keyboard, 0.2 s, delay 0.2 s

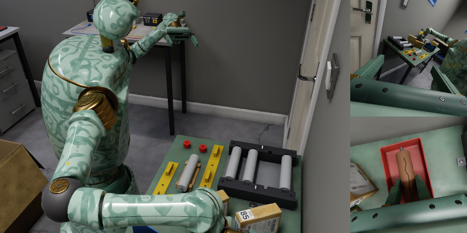R 116 702 397, 42 90 -11, -25 0 -97, 31. L 16 523 1349, 27 17 -95, -94 -17 -30, 110. Base. Camera 760, -2 56 83, 100 4 0

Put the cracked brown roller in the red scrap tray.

R> f11 x31
